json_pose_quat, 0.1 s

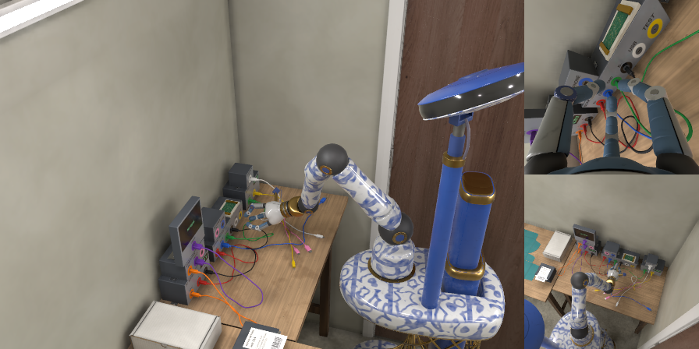R 587 -128 943, 90 -8 -44, -43 4 -90, 23, tips 0 -19 147, 17 10 147, -17 10 147. Base. Camera 140 1453 2189, 20 -82 -54, -98 -21 -4
{"arm": {"position": [0.587, -0.128, 0.943], "rotation": [0.360, -0.573, 0.624, -0.391], "gripper": 0.023, "thumb": [0.000, -0.019, 0.147], "index": [0.017, 0.010, 0.147], "middle": [-0.017, 0.010, 0.147]}, "base": [0.000, 0.000, 0.000]}

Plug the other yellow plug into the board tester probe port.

{"arm": {"position": [0.568, -0.103, 0.951], "rotation": [0.320, -0.659, 0.614, -0.295], "index": [0.017, 0.009, 0.147]}}
